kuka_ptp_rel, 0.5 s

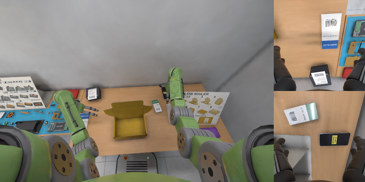R joints 7 27 14 55 140 118 130, 603 -263 105, 0 0 -100, 100 5 0, 126, tips 19 -93 133, 18 94 134, -18 94 133, -18 -94 133. L joints 33 -13 40 82 53 -137 -71, 409 400 132, 4 0 -100, 0 100 0, 126, tips 19 101 127, 18 -102 129, -18 -101 129, -18 103 129. Torso joints 807. Base. Head 0 55. Camera 109 -1 862, 57 0 -82, 0 -100 0

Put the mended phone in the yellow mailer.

R: PTP_REL {A1 -0.03, A2 -1.00, A3 0.71, A4 1.02, A5 -0.48, A6 0.82, A7 -0.43}
L: PTP_REL {A1 0.39, A2 -0.53, A3 0.23, A4 0.51, A5 0.28, A6 -0.18, A7 -0.21}
SET_base({forward 71.8, left -38.2, turn_left -0.10})
